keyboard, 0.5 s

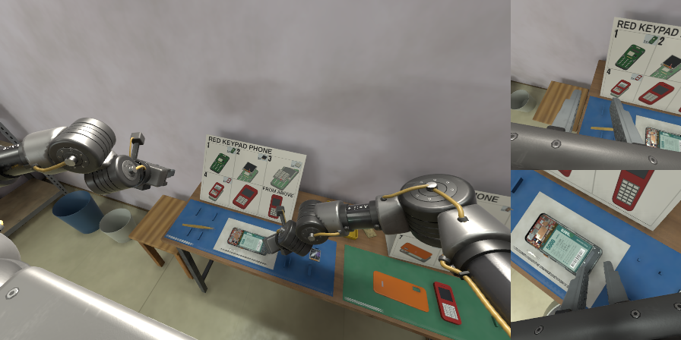R 64 698 356, -21 88 42, 90 0 44, 24. L -282 453 460, 6 67 74, 96 17 -23, 42. Camera 774, 0 70 71, 100 0 0

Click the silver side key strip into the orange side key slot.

R> a8 f5 w2 i2 q6 j1 L> a2 f9 s3 k2 q7
